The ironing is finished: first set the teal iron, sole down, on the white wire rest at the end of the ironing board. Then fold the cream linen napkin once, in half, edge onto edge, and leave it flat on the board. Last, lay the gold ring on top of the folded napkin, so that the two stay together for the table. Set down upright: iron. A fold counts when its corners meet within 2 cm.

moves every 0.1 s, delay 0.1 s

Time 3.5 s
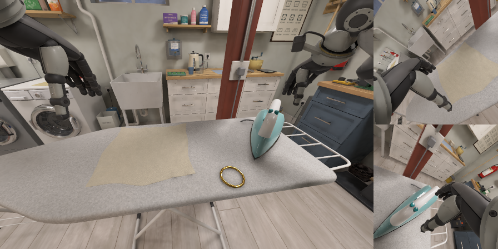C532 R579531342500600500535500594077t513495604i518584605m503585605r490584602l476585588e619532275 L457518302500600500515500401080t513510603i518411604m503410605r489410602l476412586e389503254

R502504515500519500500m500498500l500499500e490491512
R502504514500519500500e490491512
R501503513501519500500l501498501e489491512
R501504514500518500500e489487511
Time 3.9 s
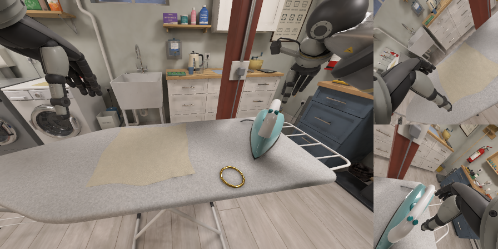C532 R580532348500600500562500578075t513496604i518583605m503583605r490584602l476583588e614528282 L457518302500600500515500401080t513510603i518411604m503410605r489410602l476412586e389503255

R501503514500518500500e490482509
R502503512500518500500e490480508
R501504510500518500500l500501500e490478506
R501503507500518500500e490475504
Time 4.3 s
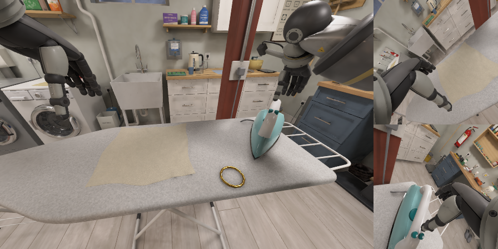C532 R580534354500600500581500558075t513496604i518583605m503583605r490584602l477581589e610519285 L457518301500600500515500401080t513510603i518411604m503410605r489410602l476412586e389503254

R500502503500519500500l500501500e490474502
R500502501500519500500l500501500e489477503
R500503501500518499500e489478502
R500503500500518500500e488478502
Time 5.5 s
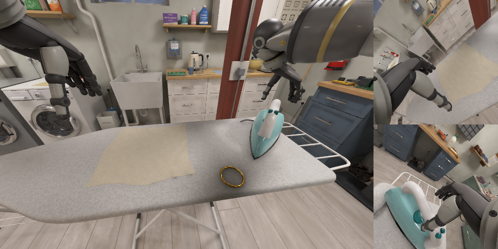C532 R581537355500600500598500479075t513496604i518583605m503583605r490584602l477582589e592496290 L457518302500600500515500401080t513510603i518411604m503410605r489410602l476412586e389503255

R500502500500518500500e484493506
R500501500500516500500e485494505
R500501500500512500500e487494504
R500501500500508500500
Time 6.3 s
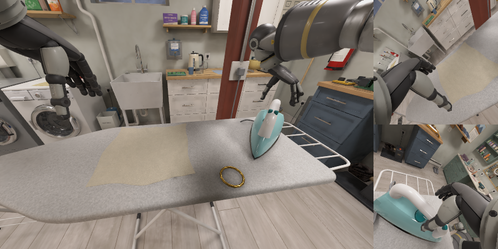C532 R581538355500600500587500450075t513496604i518583605m503583605r490584602l477582589e584493292 L457519302500600500515500401080t513510603i518411604m503410605r489410602l476412586e389503254

R500505500500502500500t500502500i500498500m500498500r500498500l500498501
R500512500500505500500t500506500i500495500m500495500r500495500l500495502
R501521501500507500500m500495500
R501525501500508500500t500505500i500496500m500495500r500495500l500496502
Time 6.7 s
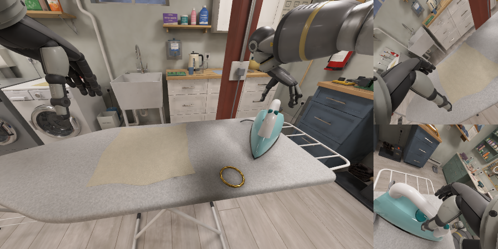C532 R581542356500600500584500446068t513499604i518579605m503580605r490580602l477579590e585496294 L457518302500600500515500401080t513510603i518411604m503410605r489410602l476412586e389503254

R500524500t500505500i500495500m500495500r500495500l500496501
R500519500t500505500m500495500r500495500l500494501e505511503
R500510500t500505500i500495500m500495500r500495500l500495500e505508501
Rt500505500i500495500m500495500r500495500l499499499
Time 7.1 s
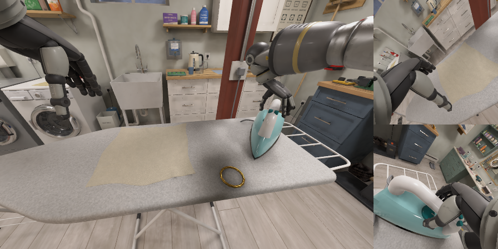C532 R581551356500600500581500442057t513505604i518574605m503574605r490574602l478571593e586500295 L457518302500600500515500401080t513510603i518411604m503410605r489410602l476412586e389503254

Rt500505500i500495500m500495500r500495500l499501499
Rt500505500i500495500m500495500r500495500l499502498
Rt500504500i500495500m500495500r500495500
Rt500504500i500495500m500495500r500495500
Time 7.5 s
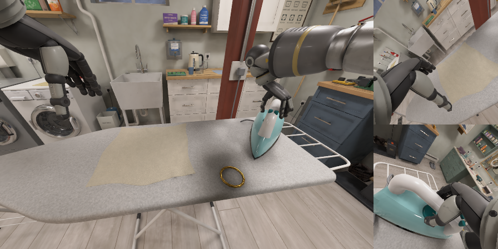C532 R581551356500600500581500442045t513511604i518568605m504568605r490568602l477569593e586500295 L457518302500600500515500401080t513510603i518411604m503410605r489410602l476412586e389503254

Rt500504500i500495500m500495500r500495500l500499499
Rt500504500i500495500m500495500r500495500l500495500
Rt500504500i500495500m500495500r500495500l500494500
Rt500504500i500495500m500495500r500495500l500494500
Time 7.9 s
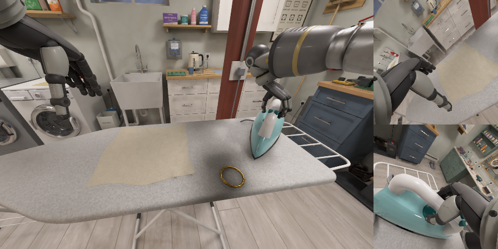C532 R581551356500600500581500442035t513515604i518562605m504562605r490562602l477567592e586500295 L457518302500600500515500401080t513510603i518411604m503410605r489410602l476412586e389503254

Rt500504500i500495500m500495500r500495500l500495500
Rt500504500i500494500m500495500r500495500l500495500
Rt500504500i500494500m500495500r500495500l500495500
Rt500504500i500494500m500495500r500495500l500495500
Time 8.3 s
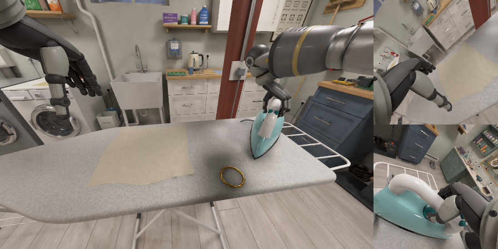C532 R581551356500600500581500442024t513519605i518555606m504556605r490556602l477560592e586500295 L457518302500600500515500401080t513510603i518411604m503410605r489410602l476412586e389503254

Rt500505500i500494500m500495500r500495500l501500500
Rt500505500i500499500m500495500r500495500l500501500
R499500500t500505500m500495500r500495500
Rt500505500i500500499m500495500r500499500
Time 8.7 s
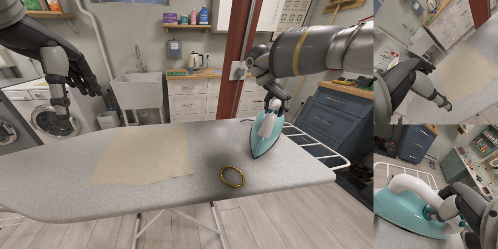C532 R581551356500600500581500442014t513525605i518553606m504550605r490551603l477560592e586500295 L457518302500600500515500401080t513510603i518411604m503410605r489410602l476412586e389503254

Rt499505500m500495500r500500499
R499497500t499505500m500494500
R499490500500498500500t500503499i500497499m500499499r500498499
R501482501500495500500t502520492i499488496m500494496r500496499l500499500
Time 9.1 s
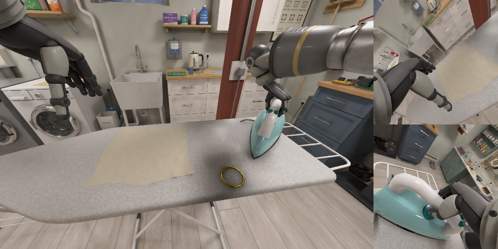C532 R581551355500600500581500442009t513528605i518554605m503547607r489552602l477560592e586500295 L457518302500600500515500401080t513510603i518411604m503410605r489410602l476412586e389503254

R504477500500491500500t505535480i499480492m501489493r501494498l500498500
R507476499500488500500t507542472i499476489m501485491r501492497l500497500
R510478500500487500500t506539474r501491497
R511485501500488500500t504536476l500497500e511501495
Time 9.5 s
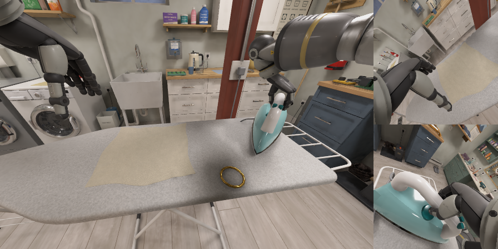C532 R583543356500600500589500454004t515533603i517551604m504546605r490552603l477558592e589496292 L457518301500600500514500401080t513510603i518411604m503410605r489410602l476412586e389503254

R508491501500491500500e510504497
R506495500500494500500l500497500e506500496
R502494500500497500500
R500494498500499500500
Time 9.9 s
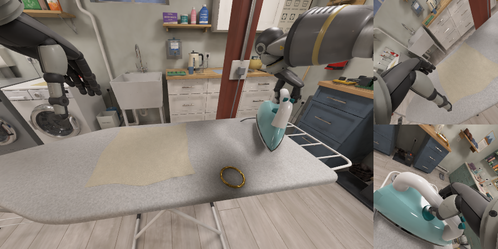C532 R586541356500600500594500466004t515532603i517551604m503545605r490550602l476556592e592497290 L457518301500600500515500401080t513510603i518411604m503410605r489410602l476412586e389503254

Rr501492497l501497499
hold
hold
R500495499
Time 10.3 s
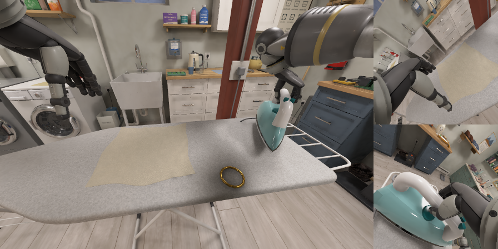C532 R586541356500600500594500466003t515532603i517551604m503545605r490549602l477555591e592497290 L457518302500600500514500401080t513510603i518411604m503410605r489410602l476412586e389503254

hold
R503496500499498500500
R510497501499495500500t502536477e507506499
R520496502500492500500e514508495
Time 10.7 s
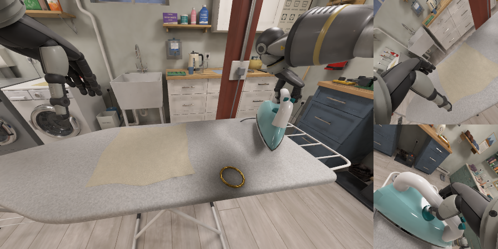C532 R587541357500600499595500468003t515532603i517551604m503545605r490549602l477555591e593498290 L457518302500600500515500401080t513510603i518411604m503410605r489410602l476412586e389503254

R529497503500488499500e519511492
R534496504500486499500e522512488
R536496503500485499500e522512488
R537498504499485498500e520512488
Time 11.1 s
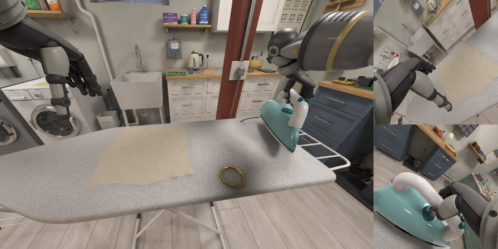C532 R600542359501600500599499485003t514532603i517551604m503545605r490549602l477556591e602504286 L457519302500600500515500401080t513510603i518411604m503410605r489410602l476412586e389503254

R536497505500484498500e520513487
R536495504500484499500e518511487
R537495503500485499500e516513489
R534501504500486498500
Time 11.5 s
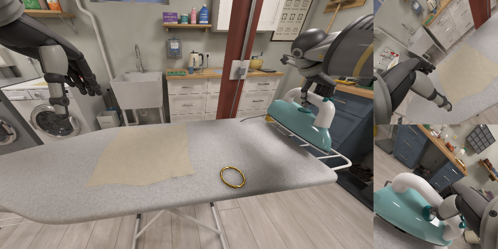C532 R616542361503600500600497509003t513532603i517551604m503545605r490549602l477557591e610509280 L457518301500600500514500401080t513510603i518411604m503410605r489410602l476412586e389503254

R529509504500488498500e513516492
R519513502500492499500e510517494
R508518500500497499500t504535478i499480491l501497500e506513497
R499517499e503508498
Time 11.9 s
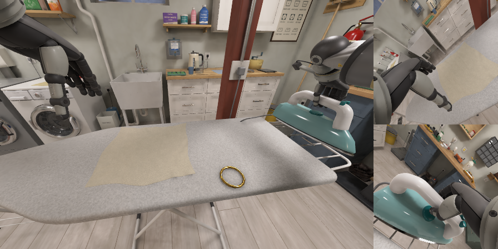C532 R627548362504600500597496525003t512532603i517550604m503545604r490549602l477558592e615516277 L457518302500600500514500401080t513510603i518411604m503410605r489410602l476412586e389503254

R496514499e501504499
R496510499e500503501
R496506499e500503500
R497501498e500502500
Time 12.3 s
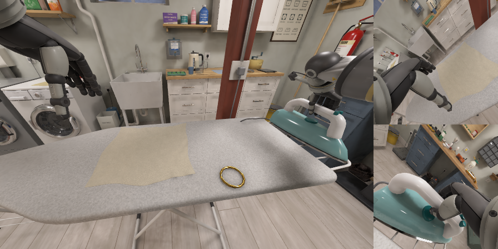C532 R626555362504600500597496525003t512532603i518550604m503545604r490550603l477558592e616518277 L457518302500600500514500401080t513510603i518411604m503410605r489410602l476412586e389503254

R498500499i498482492r501491496l500496499e499499500
R500500499e500500499
Re500500499
hold
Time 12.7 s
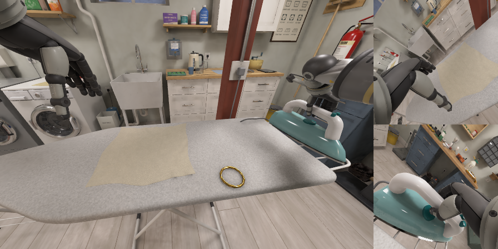C532 R625556362505600501597495525001t512533602i520549603m503544604r490549602l477558591e616518277 L457518302500600500515500401080t513510603i518411604m503410605r489410602l476412586e389503254

R501502500500500500500t502519491i498491497m501494497r500496499l500498500 Lt500497501i500503501m500503500r500504500l500502501
Rt500499500i499500500m500500501r500500501l500499500 Lt500494501i500507501m500507500r500507500l500505503
Ri500501500m500501500r500501500l500501500 Lt500490501i500510501m500510500r500510500l500507504
Rr500502500 Lt500489500i500510500m500511500r500510500l500507503
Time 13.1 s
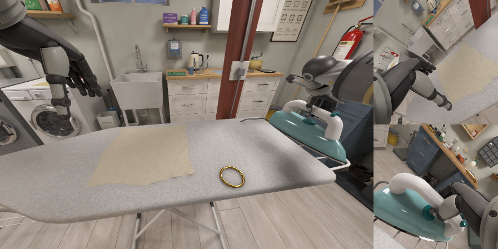C532 R625556363505600501597495525003t512531602i519549603m503544604r490549602l477558591e616519278 L457518302500600500514500401080t513508604i518414605m503413605r490414602l476414587e389503255

R501501499t500502499i501501500m500502499l500502500 Lt500489500i500510500m500511500r500511500l500508503
Rt500501499i500502500m500502500r500502500l500502500 Lt500489501i500505501m500503500r500506500
Rt500497500i500505501m500506501r500505500l500505500 Lt500499500i500501500m500501500r500501500l500504502
Rt500491501i500511501m500513501r500509500l500508500 Lt500499500i500501500m500502500r500501500
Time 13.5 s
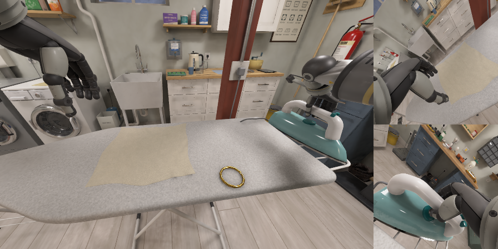C532 R625556362505600501597495525008t512528603i520551603m503546604r490551602l477560591e616519278 L457519302500600500515500401055t513493605i518426606m503425605r490426602l476424591e389503254

Rt500485502i499514502m500515501r500512500l500510500 Lt500487499i500505500m500505500r500502500
Rt500484501i499515501m500516500r500513500l500511500 Lt502469494i500514499m500509499r500502500
Rt500486501i498514501m500514501r500512500l500510499 Lt500502500i500500499m500501500
Ri499510500m500511500r500510500l500507499 Lt500510500i500498499m500500501r500502500l500502500
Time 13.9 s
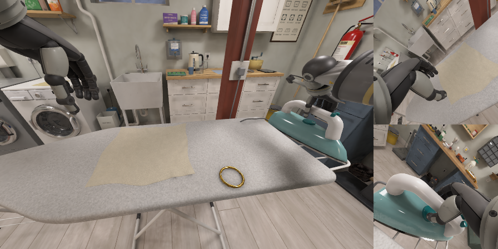C532 R625557362505600501597495525035t512515604i519565605m503561605r490563602l477571592e616519278 L457518302500600500515500401038t513482604i518432606m503430605r490427602l477425592e389503254

Ri499505500l500503500 Lt499519502i500493500m500497501r500501500l500501500
Ri500501500 Lm500498500r499500500
Ri500499500l500498501 Lr500499500l500499500
Ri500498500l500498501
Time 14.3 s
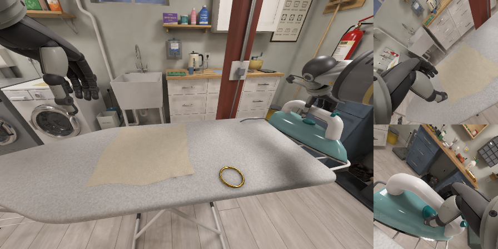C532 R625557362505600501597495525054t512507605i518574605m503572605r490572602l477576591e616519278 L457518302500600500515500401052t513493605i518429605m503428606r489428602l477427592e389503254

Rl499498500
hold
R500494500
R500484500
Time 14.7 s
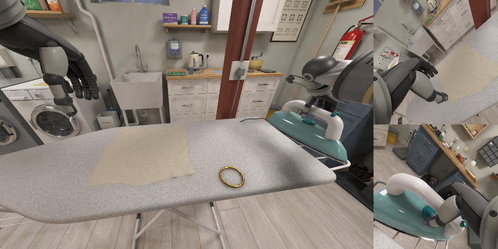C532 R625556362505600500597495525053t512507605i518572605m503572605r490573602l477574591e616518277 L457518302500600500515500401053t513494605i518428605m503428605r490428602l477426592e389503254

R500470500
R500457499
R493452498500498500500
R481456495500494500500
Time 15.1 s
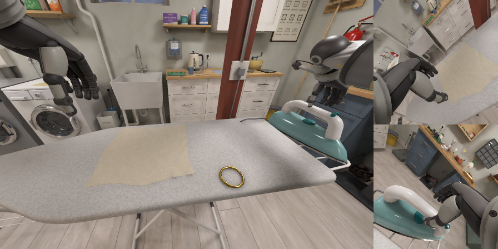C532 R624540362505600501596495526053t512507605i518572605m503572605r490573602l477574591e614513278 L457518302500600500515500401053t513494605i518428605m503428605r490428602l477426592e389503254

R467469492499489500500 L499501501
R454485489499485500500 L498503502
R447497487499483500500 L497506504
R445500486500482501500 L495508506
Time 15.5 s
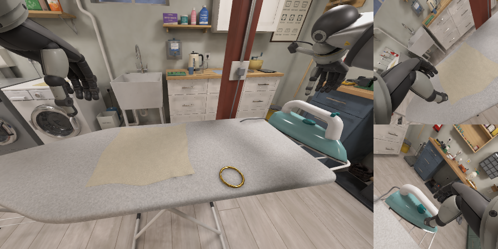C532 R606532357505600501589495545053t512507605i518572605m503572605r490573602l477574591e615511276 L456520303500600500515500401053t513494605i518428605m503428605r490428602l477426592e388504254

R446500486500482501500 L494510507
R446500486499482501500 L492512508
R445501487499482501500 L491514510500501500500
R445504487499482501500 L490516512
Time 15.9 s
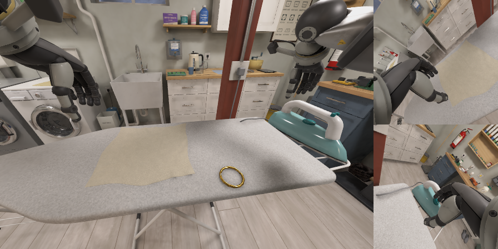C532 R583532351504600501574496567053t512507605i518572605m503572605r490573602l477574591e614510277 L453525306500600500514500401053t513494605i518428605m503428605r490428602l477426592e386508254

R445506487499482501500 L489517512
R446508487499483501500e490493509 L489517512
R446510487500483501500 L489518513
R446511487500482501500 L489518513500501500500e495509495
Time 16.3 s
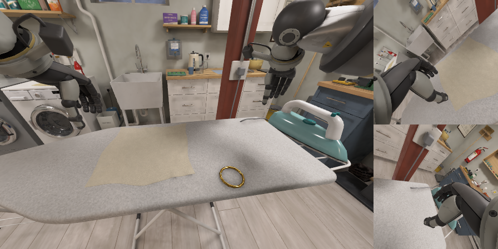C532 R559535345503600502554497584053t512507605i518572605m503572605r490573602l477574591e610508280 L448532311500600500513500401053t513494605i518428605m503428605r490428602l477426592e384513252

R447512487499482501500 L489517512
R447511486499483500500 L489517512
R447513487499483500500 L489518513
R447514488499483501500 L488518513500501500500
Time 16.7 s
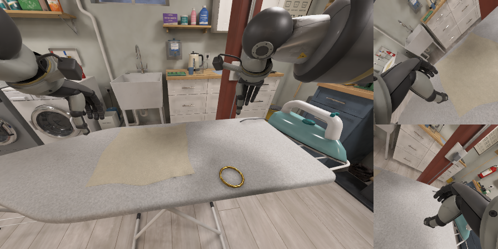C532 R536540340502600501531498595053t512507605i518572605m503572605r490573602l477574591e602507288 L443540317500600500513500401053t513494605i518428605m503428605r490428602l477426592e382518251

R447512487500482501500 L490516511
R447511486500482501500e473496517 L491514509
R448512487499483501500e470496517 L492512509
R450512488499484501500e470498516 L493510508
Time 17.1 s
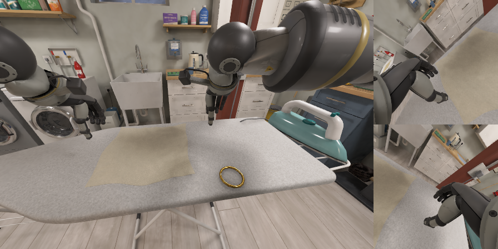C532 R514545334501600500505499600053t512507605i518572605m503572605r490573602l477574591e591506295 L439546321500600500512500401053t513494605i518428605m503428605r490428602l477426592e381521250

R457510489500486501500 L495508506
R468507492500489501500 L497506504
R481504495500494500500 L498504502
R493502499500498500500
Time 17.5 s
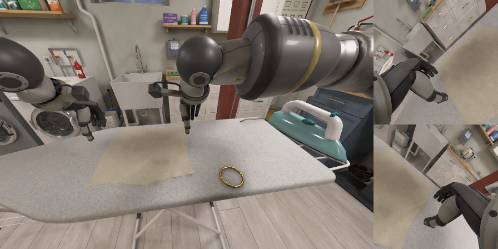C532 R500549331500600500489500599053t512507605i518572605m503572605r490573602l477574591e583506299 L438549323500600500512500401053t513494605i518428605m503428605r490428602l477426592e381523250

R499500500
hold
hold
R498509506 L498509506
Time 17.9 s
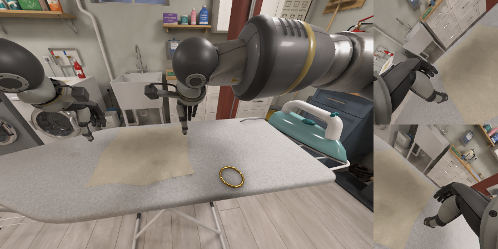C532 R499549330500600500489500599053t512507605i518572605m503572605r490573602l477574591e582506300 L437549323500600500512500401053t513494605i518428605m503428605r490428602l477426592e381523249

R496518514 L495518513
R494530523500499500500 L491530522
R492537528 L490537526
R493540524 L491540523e502513507
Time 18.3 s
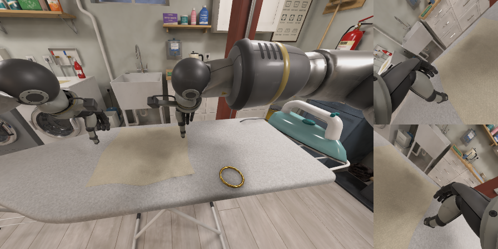C532 R497558337500600500488500599053t512507605i518572605m503572605r490573602l477574591e580511302 L435558330500600500512500401053t513494605i518428605m503428605r490428602l477426592e381526251

R495538517e492518507 L493538517e502511505
R498530510 L496530509
R499520504 L499521503
R500515500 L500515500
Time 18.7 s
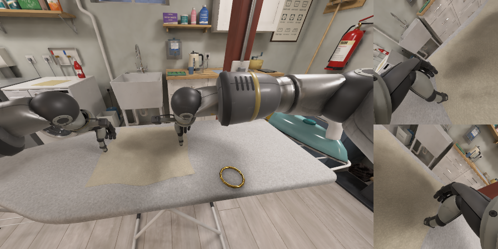C532 R495573344500600500488500599053t512507605i518572605m503572605r490573602l477574591e576520305 L432573336500600500512500401053t513494605i518428605m503428605r490428602l477426592e382532253

R500511500 L500511500
R500506500 L500506500
hold
hold
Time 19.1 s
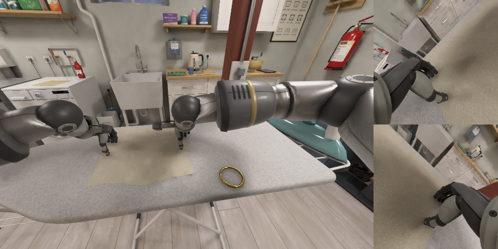C532 R495576344500600500488500599053t512507605i518572605m503572605r490573602l477574591e576521306 L432576336500600500512500401053t513494605i518428605m503427605r490428602l477426592e382533253

R500501500t501499500 Lm500501500
hold
R500503500
R500504500
Lt500500499
Lm500501501
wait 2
Rt501501500i500499500m500498501r500499500l500497500 L500502500t500497500i500502500m500502500r500502500
R500503500t501504500i500495500m500495501r500496500l500493500 L500503500t500493501i500505500m500505500r500505500l500503500
Rm500495500
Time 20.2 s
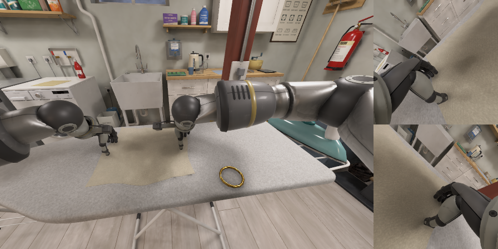C532 R495576344500600500488500599052t512507605i518572605m503572605r490572602l477572591e576521306 L432576336500600501512501401051t513492604i518429605m503428605r490428602l477426592e382533253

Rt500505500i500495500r500495500l500494500 Li500505500m500505500r500505500l500503499
Rt500505500i500495500m500495500r499495500l500494500 Lt500496500i500505500m500505500r500505500l500503499
R500503500i500495500m500495500r499495500l500494500 Lt500496500i500505500m500505500r500505500l500504500
Rt500505500i500495500m500495500r500495500l500494500 Li500505500m500505500r500505500l500505500
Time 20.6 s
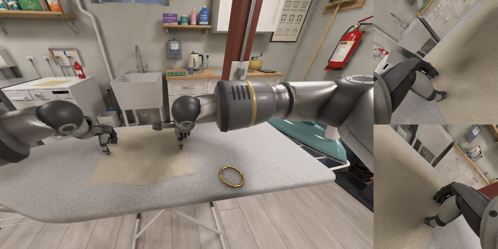C532 R495576344500600500488500599046t512509604i518566606m503567605r490566603l477564591e576521306 L432576336500600500512500401043t512489605i518435605m503431605r490435602l477431591e382533253

Ri500494500m500495500r500494500l500494500 Lt500496500i500505500m500505500r500505500l500506500
Rt501505500m500495500r500494500l500495500 Li500505500m500505500r500505500
Rt501506500i500494500m500495500r500494500l500495500 Lt500495500i500505500m500505500r500505500l500505500
Ri500493500m500495500r500494500l500495500 Lt500495500i500506500m500505500r500505500l500505500
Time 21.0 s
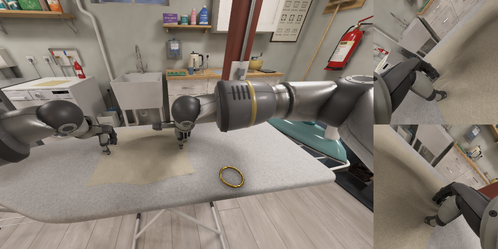C532 R495576344500600501488499599040t512510605i518563606m503562605r489560603l477558591e576521306 L432576336500600500512500401038t512488605i518439605m503436605r490440602l477437592e382533253

Rt500506500m500495500r500494500l500495500 Lt500494500i500506500m500505500r500505500l500505500
Rt500506500i500492499m500495500r500494500l500496500 Lt500494499i500507499m500505500r500505500l500505500
Rt500506500i500491499m500495500r500494500l500496500 Lt500493499i500507499m500505500r500505500l500505500
Rt500506500m500495500r500494500l500496500 Lt500493499i500507499m500505500r500505500l500505500
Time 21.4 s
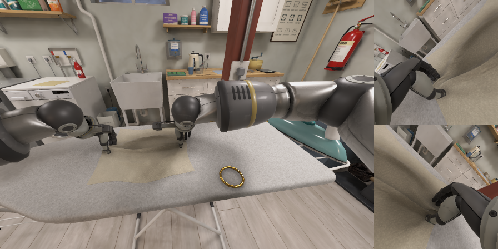C532 R495576344500600501488499599029t512515605i518557606m503556605r489552603l477551591e576521306 L432576336500600500512500401027t512483605i518444606m503442605r490447602l477443592e382533253

Rt500507500i500494500m500495500r500494499l500496500 Lt500495500i500505500m500505500r500505500l500505500
Rt500507500i500495500m500495500r500494499l500495500 Lt500496500i500505500m500505500r500505500l500505500
Rt500508500i500495500m500495500r500494500l500495500 Lt500496500i500505500m500505500r500505500l500505500
Rt500504499i500494500m500495500r500495500l500495500 Lt500495500i500507499m500505500r500505500l500505500
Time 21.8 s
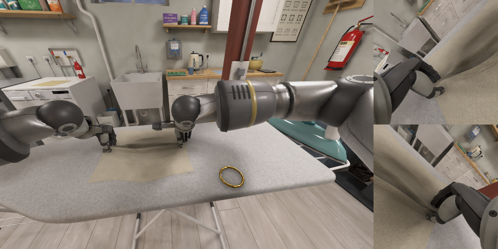C532 R495576344500600500488500599020t512517605i518549606m503550605r489545602l477546592e576521306 L432576337500600501512501401016t512477604i518449606m503448605r490453602l477450592e382533253

Ri500494500m500495500r500495500l500495500 Li500507499m500505500r500505500l500505500
Ri500494499m500494500r500496500l500496500 Lt500495500i500507499m500505500r500506500l500505500
Ri500493499m500494500 Lt500495500i500506500m500505500r500505500l500505500
Ri500494498m500494500 Lt500495500i500506499m500505500l500505500
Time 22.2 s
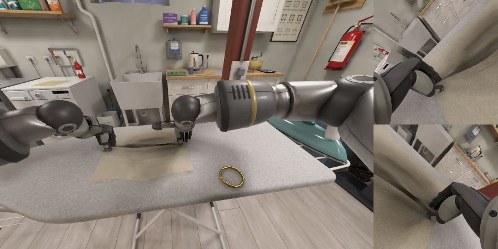C532 R495576344500600501488499599011t512520604i518543606m503543605r489539602l477541592e576521306 L432576336500600501512501401005t513472604i518454606m503454605r489459603l477456592e382533253

Rt500506500i500499500m500499500 L500504499t500495500i500507498m500505500
Rt501514498i499496499m501497499 Lt500495500m500505500
Rt502522495i499494498m501496498 Lt500494500m500505500
Rt502523493i499491496m501494497 Lt500493500m500501500
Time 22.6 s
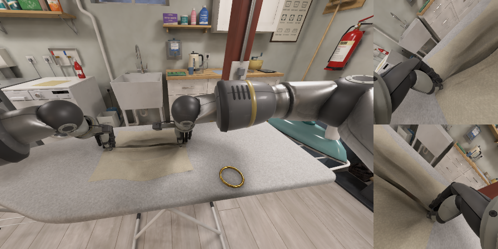C532 R495576344500600501488499599005t512523605i518540605m503540605r489538602l477540592e576521306 L432576337500600501512501401000t513469605i519458605m503458606r490462602l477460592e382533253

Lt501492498i499503499m501503499
Rt502519493i498492496m500494497 Lt501484494i498508497m501506497
Rm500494498 Lt502478490i498512495m501508496
Rt502519494 Lt502477491
